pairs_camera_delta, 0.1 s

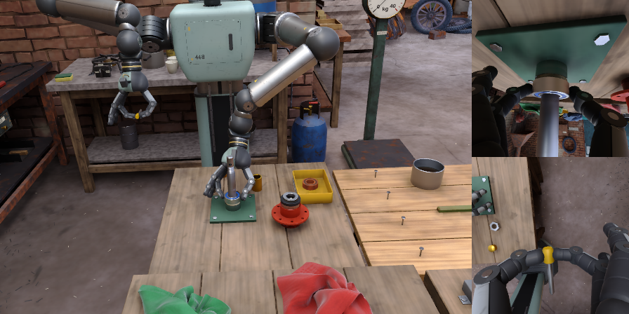R -313 -123 1322, 5 98 21, -100 5 3, 8, tips 0 -16 128, 23 78 145, 0 9 131, -23 78 145. L -10 116 1288, -11 97 -22, 98 6 -21, 47, tips 0 34 145, 23 -77 145, 0 -31 146, -23 -78 145. Base. Camera 1544, -5 -88 -47

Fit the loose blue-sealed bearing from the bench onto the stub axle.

R: position x=+0 y=+0 z=+0 rotation rx=+0.0 ry=+0.0 rz=+0.0 grip=-8 thumb thumb_x=+0 thumb_y=+10 thumb_z=-6 index index_x=+0 index_y=+1 index_z=+0 middle middle_x=+0 middle_y=-14 middle_z=-8 ring ring_x=+0 ring_y=+1 ring_z=+0 | L: position x=+0 y=+0 z=+0 rotation rx=+0.1 ry=+0.1 rz=+0.0 grip=+1 thumb thumb_x=+0 thumb_y=+0 thumb_z=+0 index index_x=+0 index_y=+0 index_z=+0 middle middle_x=+0 middle_y=-1 middle_z=+0 ring ring_x=+0 ring_y=+0 ring_z=+0
